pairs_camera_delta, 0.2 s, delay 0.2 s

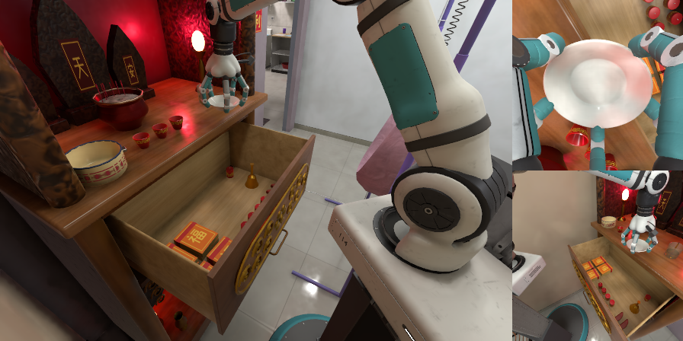R -108 -235 787, -7 75 65, -37 59 -72, 102, tips 0 -60 146, 55 -18 146, 35 48 147, -34 46 146, -56 -18 146. Camera 768, 2 -80 -61

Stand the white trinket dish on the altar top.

position x=-67 y=-6 z=+40 rotation rx=+0.1 ry=+0.7 rz=+0.4 grip=-15 thumb thumb_x=+0 thumb_y=+8 thumb_z=-1 index index_x=-13 index_y=+5 index_z=-2 middle middle_x=-9 middle_y=-8 middle_z=-1 ring ring_x=+8 ring_y=-11 ring_z=-2 little little_x=+13 little_y=+3 little_z=-1
